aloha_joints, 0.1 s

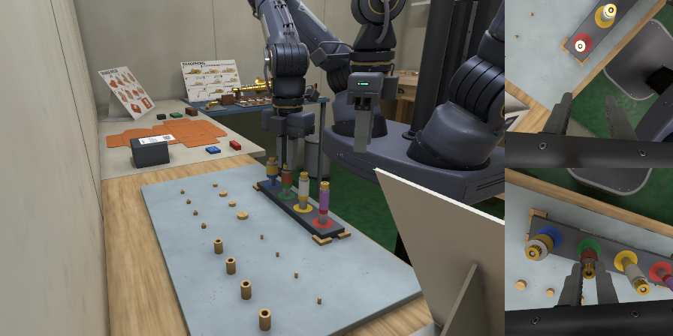R joints -5 49 36 104 -52 60 -132, 403 -3 916, 0 0 -100, -39 92 0, 15. L joints -5 11 11 119 -25 58 -21, 352 171 1006, 0 0 -100, -79 -61 0, 40. Torso joints 528. Base. Camera 756 577 1174, -39 -85 -37, -90 43 -3
[-0.093, 0.190, 0.197, 2.085, -0.445, 1.020, -0.366, 0.36, -0.085, 0.847, 0.629, 1.822, -0.908, 1.045, -2.307, 0.13, 0.528, 0.000, 0.000, 0.000]

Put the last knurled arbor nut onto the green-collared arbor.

[-0.092, 0.189, 0.197, 2.084, -0.444, 1.021, -0.367, 0.36, -0.155, 0.816, 0.530, 1.820, -0.835, 0.997, -1.867, 0.00, 0.528, 0.000, 0.000, 0.000]
